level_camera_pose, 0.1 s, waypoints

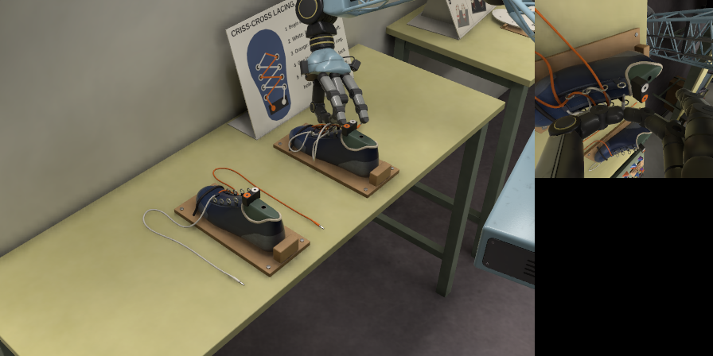R 140 963 1385, 11 76 -64, 42 -62 -66, 0, tips 0 -12 158, 30 94 176, 0 8 161, -30 94 177. Base. Camera 1087, -1 63 77, 100 2 0
R535741596511576436542438434000t500500500i500500500m500500500r500500500 B500500500

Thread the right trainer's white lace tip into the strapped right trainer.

R536743596t500518488m500473479
